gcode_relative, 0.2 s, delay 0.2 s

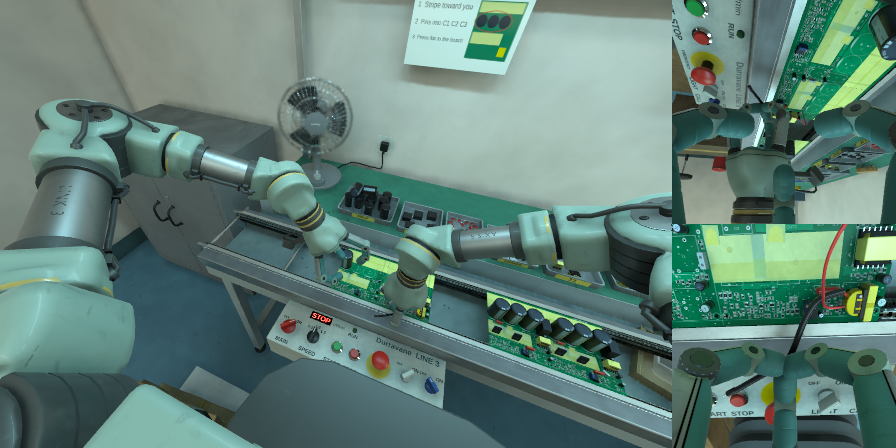R 452 38 101, 0 0 -100, -53 -85 0, 0, tips 0 -6 134, 4 4 132, -7 5 134. L 454 174 216, 12 -50 -86, 73 63 -26, 49, tips 0 33 134, 28 -16 134, -28 -16 134. Base. Head 22 42. Camera 104 77 684, 68 26 -68, 38 -93 3

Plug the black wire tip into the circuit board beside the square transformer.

T1 G91 G1 X-2.4 Y-5.3 Z1.4 A-0.3 B-0.5 C8.0 S13.5
T2 G91 G1 X0.0 Y0.0 Z0.0 A0.0 B0.0 C0.0 S49.4
